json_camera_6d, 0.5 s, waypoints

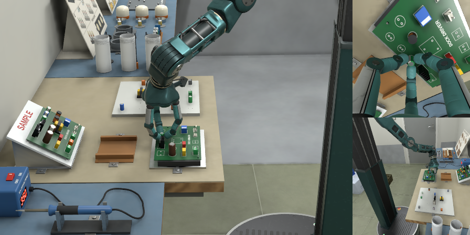R -39 41 1575, 2 90 43, 33 40 -86, 12, tips 0 -15 152, 12 7 152, -13 7 152. Base. Camera 749, -2 -90 -43
{"arm": {"position": [-0.039, 0.041, 1.575], "rotation": [0.945, -0.160, 0.286, 0.327, 0.400, -0.856], "gripper": 0.012, "thumb": [0.000, -0.015, 0.152], "index": [0.012, 0.007, 0.152], "middle": [-0.013, 0.007, 0.152]}, "base": [0.000, 0.000, 0.000]}

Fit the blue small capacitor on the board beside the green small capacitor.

{"arm": {"position": [-0.039, 0.027, 1.568], "rotation": [0.945, -0.160, 0.286, 0.327, 0.400, -0.856], "gripper": 0.018, "thumb": [0.000, -0.017, 0.152], "index": [0.015, 0.009, 0.152], "middle": [-0.015, 0.009, 0.152]}, "base": [0.000, 0.000, 0.000]}
